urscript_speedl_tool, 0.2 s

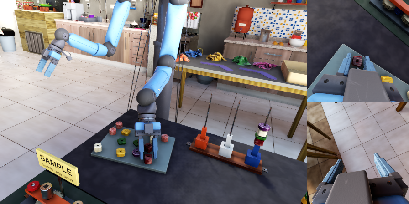R -571 348 1021, -38 82 -43, -75 0 67, 94. L 12 493 567, 9 77 -63, -99 0 -14, 40. Base. Camera 536, 3 43 90, 100 -6 0

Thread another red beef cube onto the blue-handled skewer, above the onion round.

speedl(in_tool([0.000, 0.000, 0.000, 0.00, 0.00, 0.00]), a=5) # right
rq_move(0) # right
speedl(in_tool([-0.021, 0.000, 0.029, 0.00, 0.00, 0.00]), a=5) # left
rq_move(147) # left
set_base([0.000, 0.000, 0.00])
